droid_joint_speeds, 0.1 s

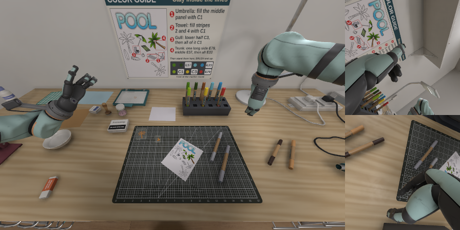R joints 120 73 -90 85 144 -110 -75, 618 -306 141, 49 -34 -80, -68 43 -59, 19, tips 13 17 105, 13 62 105, 6 37 62. L joints 117 91 -122 103 -88 -82 -25, 565 240 270, -23 -86 46, -97 18 -15, 0, tips 55 -80 67, 19 -57 83, 5 -59 87. Torso joints 89. Base. Head 0 23. Camera 275 0 431, 72 0 -69, 0 -100 0

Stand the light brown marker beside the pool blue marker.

[0.08, 0.25, -0.33, 0.78, -0.14, -0.66, 0.08, 0.76, 0.000, 0.000, 0.000, 0.000, 0.000, 0.000, 0.000, 0.000, 0.000, 0.00, 0.00, 0.00, 0.00, 0.00, 0.00, 0.00, 1.00, 0.000, 0.000, 0.000, 0.000, 0.000, 0.000, 0.000, 0.000, 0.000, 0.000, 0.000, 0.000, 0.00, 0.00, 0.00]
